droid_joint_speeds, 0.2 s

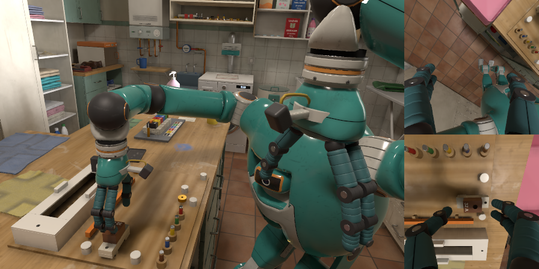R joints 120 38 -70 75 97 -99 10, 554 -19 102, -1 -1 -100, 59 81 -1, 72, tips 0 -45 146, 12 44 146, -12 44 146. L joints 148 94 -79 110 -53 115 -34, 370 295 292, 0 0 -100, 0 -100 0, 126, tips 0 75 145, 12 -74 147, -12 -74 147. Torso joints 392. Base. Camera 626 487 485, -44 -82 -36, -89 46 5

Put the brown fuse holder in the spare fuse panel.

[-0.04, 0.00, -0.01, 0.02, -0.02, 0.03, 0.00, 0.43, 0.000, 0.000, 0.000, 0.000, 0.000, 0.000, 0.000, 0.000, 0.000, 0.00, 0.00, 0.00, 0.00, 0.00, 0.00, 0.00, 0.00, 0.000, 0.000, 0.000, 0.000, 0.000, 0.000, 0.000, 0.000, 0.000, 0.000, 0.000, 0.000, 0.00]
